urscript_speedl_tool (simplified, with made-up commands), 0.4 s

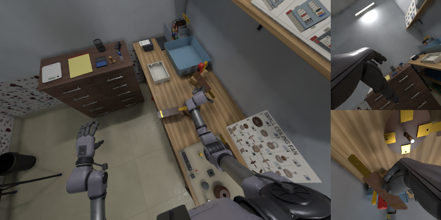R 296 717 506, 51 11 85, -31 95 6, 0, tips 15 41 124, 21 53 125, 5 52 125, -12 43 56, -28 40 51. L -355 587 128, -10 71 70, 10 71 -70, 96, tips 15 12 123, 26 -105 124, 5 -106 125, -16 -106 122, -40 -102 103. Base. Head -18 66. Camera 914, 0 91 41, 100 0 0

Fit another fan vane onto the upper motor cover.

right: speedl(in_tool([0.000, 0.000, 0.000, 0.00, 0.00, 0.00]), a=5)
right: rq_move(255)
right: set_thumb([0.000, 0.000, 0.000])
right: set_index([0.000, 0.000, 0.000])
right: set_middle([0.000, 0.000, 0.000])
right: set_ring([0.000, 0.000, 0.000])
right: set_little([0.000, 0.000, 0.000])
left: speedl(in_tool([0.000, 0.000, 0.000, 0.00, 0.00, 0.00]), a=5)
left: rq_move(0)
left: set_thumb([0.000, 0.000, 0.000])
left: set_index([0.000, 0.000, 0.000])
left: set_middle([0.000, 0.000, 0.000])
left: set_ring([0.000, 0.000, 0.000])
left: set_little([0.000, 0.000, 0.000])
set_base([0.147, 0.178, -0.215])
set_head([0.00, 0.00])
